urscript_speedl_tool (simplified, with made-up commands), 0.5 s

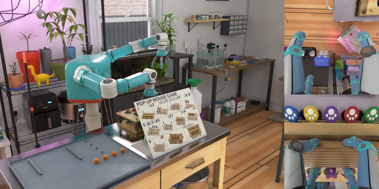R 40 587 1643, 0 100 0, -100 0 6, 69, tips 0 -41 123, 39 0 122, 0 41 123, -40 0 123. L 141 399 2045, 0 100 0, -10 0 -99, 126, tips 0 73 123, 73 0 123, 0 -73 123, -73 0 123. Base. Camera 1625, -1 29 96, 100 2 0

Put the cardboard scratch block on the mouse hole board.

right: speedl(in_tool([-0.002, -0.001, 0.021, 0.00, 0.00, 0.00]), a=5)
right: rq_move(147)
right: set_thumb([0.000, 0.000, 0.000])
right: set_index([0.000, 0.000, 0.000])
right: set_middle([-0.002, 0.000, 0.002])
right: set_ring([0.000, 0.000, 0.000])
left: speedl(in_tool([0.000, 0.000, 0.000, 0.00, 0.00, 0.00]), a=5)
left: rq_move(0)
left: set_thumb([0.000, 0.000, 0.000])
left: set_index([0.000, 0.000, 0.000])
left: set_middle([0.000, 0.000, 0.000])
left: set_ring([0.000, 0.000, 0.000])
set_base([0.000, 0.000, 0.000])
